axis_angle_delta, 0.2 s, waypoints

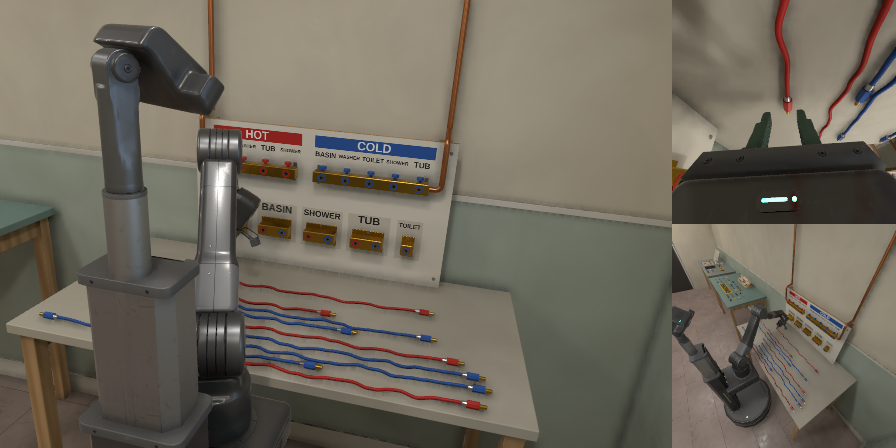R 639 291 866, -2 50 -87, -100 -3 0, 36. Base. Camera -701 -380 1531, 92 19 -34, 23 -97 6

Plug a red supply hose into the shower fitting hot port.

position: 0.0 0.1 -0.3; rotation: -0.07 -0.96 0.26 0.2
base: 0.0 0.0 0.0
